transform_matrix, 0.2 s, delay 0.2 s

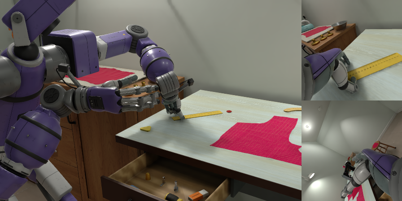R 515 55 287, 44 89 13, 90 -44 -4, 96, tips 15 -12 123, 21 106 124, 4 106 125, -13 107 122. L 319 513 0, 21 25 -95, 79 -62 1, 28, tips 16 -17 107, 16 -77 108, 6 -44 74, -10 -40 66. Camera 1034 -572 524, -59 74 -33, 79 61 -5
right matrix: -0.022 0.896 0.443 0.515 -0.136 -0.442 0.887 0.055 0.990 -0.041 0.132 0.287; gripper: 0.096; thumb: 0.015 -0.012 0.123; index: 0.021 0.106 0.124; middle: 0.004 0.106 0.125; ring: -0.013 0.107 0.122
left matrix: 0.584 0.785 0.206 0.319 0.746 -0.619 0.246 0.513 0.321 0.010 -0.947 0.000; gripper: 0.028; thumb: 0.016 -0.017 0.107; index: 0.016 -0.077 0.108; middle: 0.006 -0.044 0.074; ring: -0.010 -0.040 0.066

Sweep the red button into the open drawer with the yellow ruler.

right matrix: -0.022 0.896 0.443 0.516 -0.136 -0.442 0.887 0.055 0.990 -0.040 0.132 0.287
left matrix: 0.593 0.777 0.211 0.349 0.733 -0.629 0.258 0.532 0.333 0.001 -0.943 0.034; gripper: 0.030; thumb: 0.017 -0.016 0.107; index: 0.015 -0.077 0.108; middle: 0.006 -0.044 0.075; ring: -0.010 -0.041 0.066
